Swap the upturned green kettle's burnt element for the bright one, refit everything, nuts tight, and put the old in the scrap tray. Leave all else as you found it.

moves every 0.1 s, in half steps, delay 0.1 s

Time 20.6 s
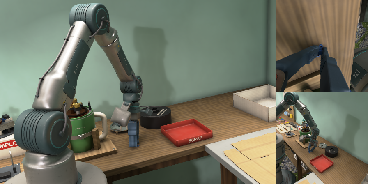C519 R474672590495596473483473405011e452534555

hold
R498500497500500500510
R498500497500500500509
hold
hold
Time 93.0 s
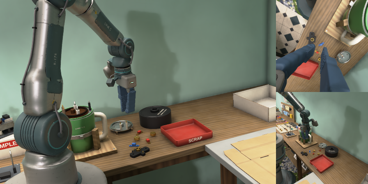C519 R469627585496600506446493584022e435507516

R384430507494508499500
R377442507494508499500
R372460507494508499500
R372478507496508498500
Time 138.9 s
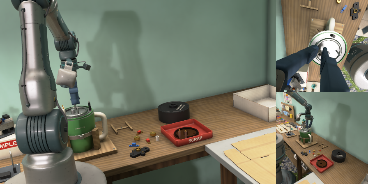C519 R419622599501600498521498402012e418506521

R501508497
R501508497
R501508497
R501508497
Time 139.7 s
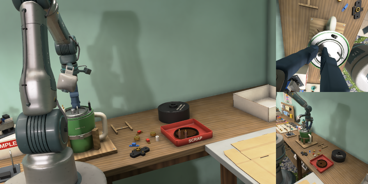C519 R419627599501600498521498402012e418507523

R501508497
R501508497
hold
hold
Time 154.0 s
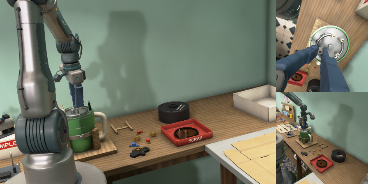C519 R423622587499600502455498589012e419503509

R499510498
R500508500
R500506500
R500508500
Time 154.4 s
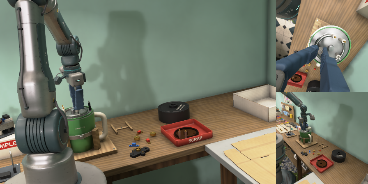C519 R423625587499600502455498589012e419503510

R500510500
R500510500
R500508500
R500508500
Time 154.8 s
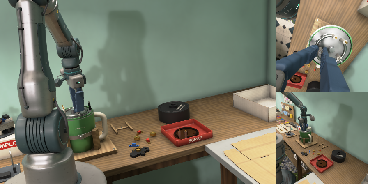C519 R423627587499600502455498589012e419504512

R500510500
hold
hold
hold
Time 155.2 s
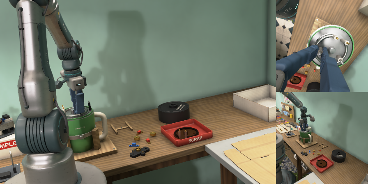C519 R423628587499600502455498589012e419504513

R499498498
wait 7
R499498498500500500510
hold
R500498500
hold
hold
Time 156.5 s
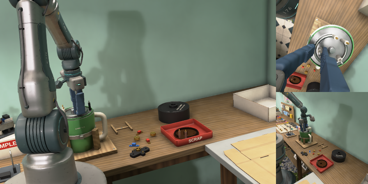C519 R423628588499600502455498589022e419504513

R499486498
R499470498
R499452498
R503444498500500500517
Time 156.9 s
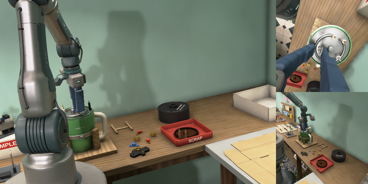C519 R423625588499600502455498589022e419504511

R518444498
R540452496501500502500
R575468495504496502500
R606488492504494502500
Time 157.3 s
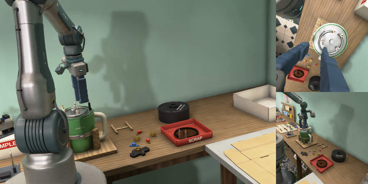C519 R429614588498600502454497589039e419502505

R624510490503494501500
R627526491503492501500
R624544490504490502500
R620558491504490502500
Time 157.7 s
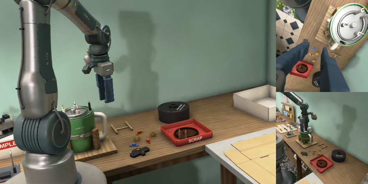C519 R454617586496600505449494586039e425503507

R611576492506490501500
R599590492506490501500
R582604491504490500500
R565612494504492500500
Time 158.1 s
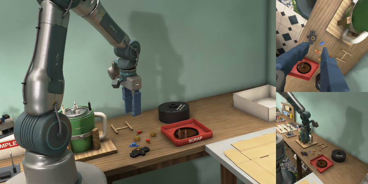C519 R477634585493599508443489582039e438508518

R545612496504494500500
R528606496503494498500
R511584495
R501562497502498499500
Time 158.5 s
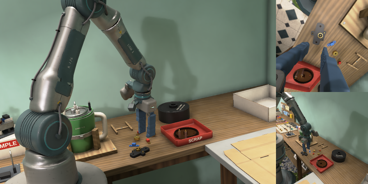C519 R486657584492599510440487579039e453517531

R499538498
R499524498
R499510498
hold
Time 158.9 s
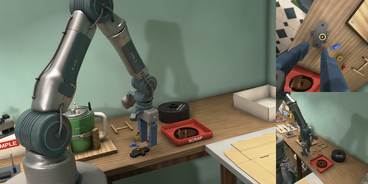C519 R486665584492599510439487578039e457522536

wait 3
R497496499
R494496499
hold
R497498499
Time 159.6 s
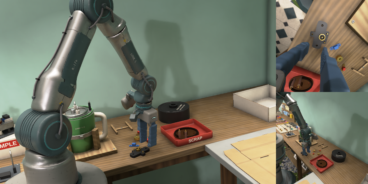C519 R486665584492599510439487578039e457522536

hold
hold
R499508498
R498518497
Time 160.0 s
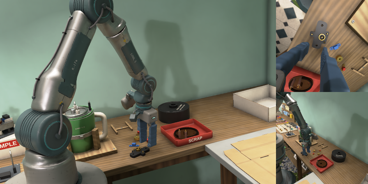C519 R486665584492599510439487578039e457522536

R498524497500498500500
R498522497
R501518497
R501512494
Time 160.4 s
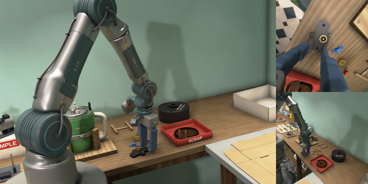C519 R486670584492599510439487578039e460525538

R501506494
hold
hold
R499498498500500500461
hold
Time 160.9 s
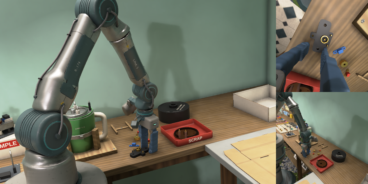C519 R487671584492599510439487578039e461526539

hold
hold
hold
hold
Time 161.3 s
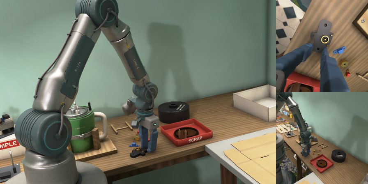C519 R487671584492599510439487578028e461526539

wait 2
R496486498
R496472498
R497456499500496500500
R496444500500492500500
R489420502500484500500
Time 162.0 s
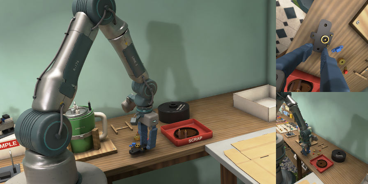C519 R486667584492599510438487577028e458523536

R481398503500474500500
R467382507500464500500
R450380510498458501500
R433386514498452501500
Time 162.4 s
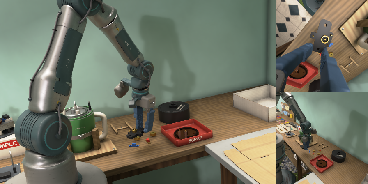C519 R483647585491599509425487565028e448514527

R419394518499446503500
R405408522499444503500
R393420525499442503500
R385436528499442503500
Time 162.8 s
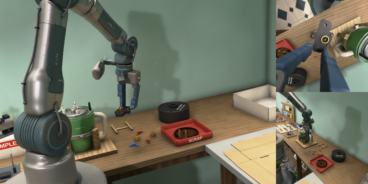C519 R467625588489599504406488533028e435507518

R379448529499444503500
R374462529499448503500
R370472530499450503500
R372486529499456503500
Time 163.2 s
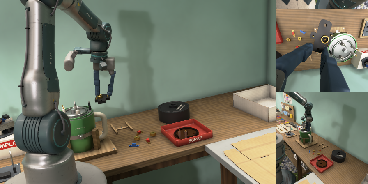C519 R442614594488599499401488494028e426505515

R379496529499464503500
R402510524499474503500
R428520517502484503500
R462524507
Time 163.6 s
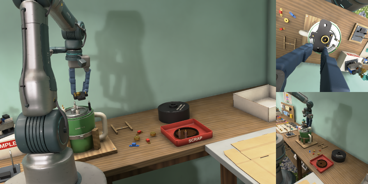C519 R418613600489599495406488468028e420506519

R486518500501498502500
R499510498
hold
hold
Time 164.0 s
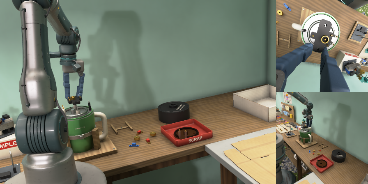C519 R413617601488599495407487465028e419507521

hold
hold
hold
R501498497
R502498496
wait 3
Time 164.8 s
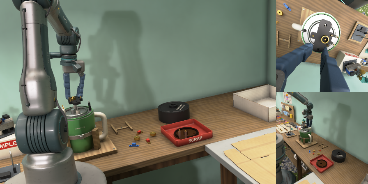C519 R414617601488599495407487465028e419507521

R501500497
R501502497
R501504497
R499504498
R499506498
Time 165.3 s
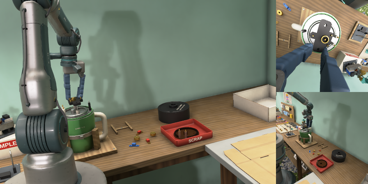C519 R414618601488599495407487465028e419507522

R501508497
R501508497
R501508497
R501506497
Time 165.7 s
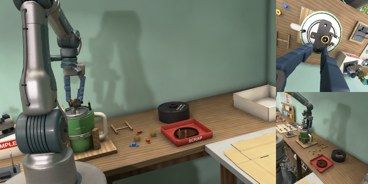C519 R414620601488599495407487465028e419507523

R501506497
R499506498
R500502500
hold
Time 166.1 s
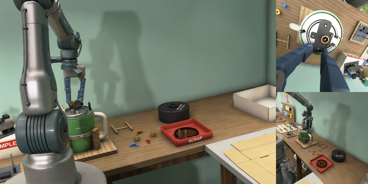C519 R414622601488599495407487465028e419507524

R499502498
R498500497
R500498496
R501498494
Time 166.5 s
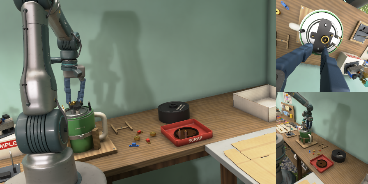C519 R413622601488599495407487465028e419508524

R503498498
hold
hold
R502500499
R501504497
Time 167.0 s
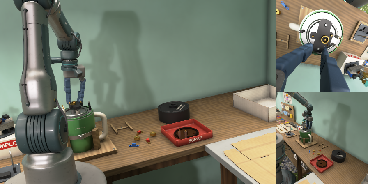C519 R414622601488599495407487465028e419507524

R501506497
R501506497
hold
R501502497
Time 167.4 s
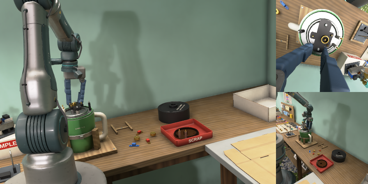C519 R413624601488599495407487465028e419508525

hold
hold
R501498497
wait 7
R501498497500500500511
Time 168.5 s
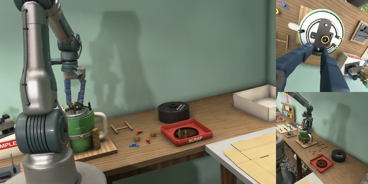C519 R413624601488599495407487465028e419508525

hold
R501500497
hold
R501498497
R501490497
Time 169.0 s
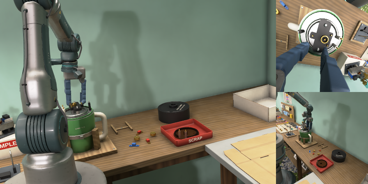C519 R413624601488599495407487465039e419508525

R499480498
R499470498
R503464498500498500493
R523458499501492502500
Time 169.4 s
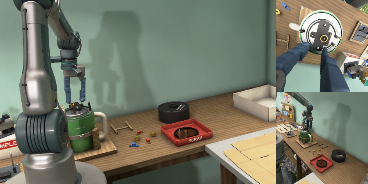C519 R413621601488599495407487465039e419507523

R552460503503484501500
R589472506504472500500
R616488507506458498500
R631504509506446498500
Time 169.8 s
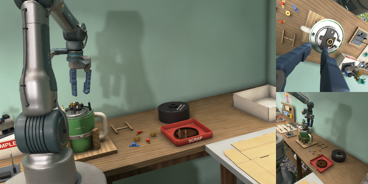C519 R423613602488599496412488454032e421506520

R637516511508436497500
R636528509510430496500
R633538508508424495500
R629548509508422495500
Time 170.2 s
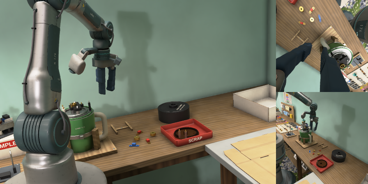C519 R452616604491600497440492420032e431509526

R624560509506422494500
R619572508506422494500
R609584507506424494500
R594598507506430494500
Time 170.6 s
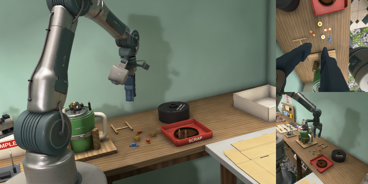C519 R478629607495600498493497400032e443516535

R577608506506438494500
R554610504504450495500
R533604500503460493500
R516582499501474494500
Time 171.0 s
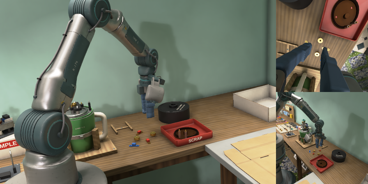C519 R495650608497600499537500407032e456528545

R504558500502486496500
R498534501503494498500
R497520499502498499500
R496508498
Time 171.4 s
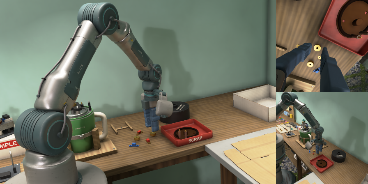C519 R498664608500600500549500413032e460534550

R497502499
hold
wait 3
R496496498
R494496499
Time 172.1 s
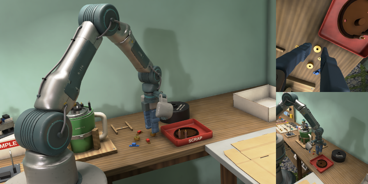C519 R498665608500600500549500413032e460535551

hold
hold
R499500498
R499506498
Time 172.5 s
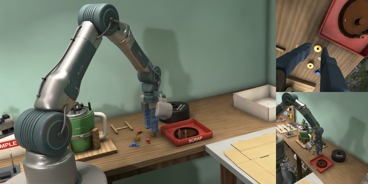C519 R497665608500600500549500413032e460535551

R497516499
R496520498
R496520498
R496514500
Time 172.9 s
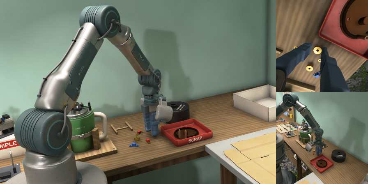C519 R497669608500600500549500413032e461536552

R495510503
R496504505
hold
hold
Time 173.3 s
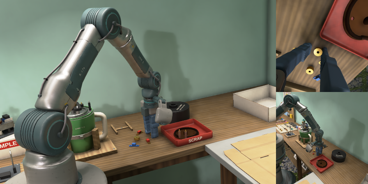C519 R497672609500600500549500413032e461538554

R498496497501500497468
hold
R497496499500500500500
R499498498
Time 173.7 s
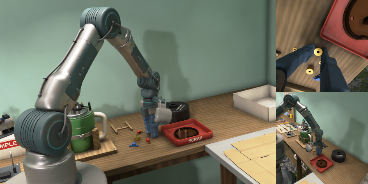C519 R496671609501600500549500413022e461538554

R499498498
hold
hold
R499486498
R496472498
